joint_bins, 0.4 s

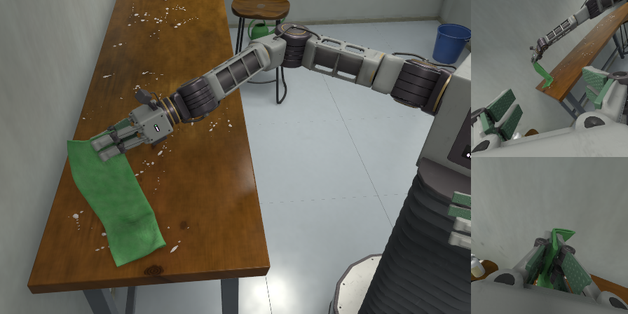R joints 118 81 -112 88 -142 35 72, 733 -669 271, 90 -37 -25, -42 -88 -22, 5. L joints 19 25 -19 140 -104 58 -38, 416 -31 244, 25 -97 -7, -91 -21 -37, 112. Torso joints 389. Camera 1063 -24 854, -57 -47 -68, -64 77 0

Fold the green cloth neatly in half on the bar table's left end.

110 144 128 122 121 98 149 15 128 128 128 128 128 128 128 255 128
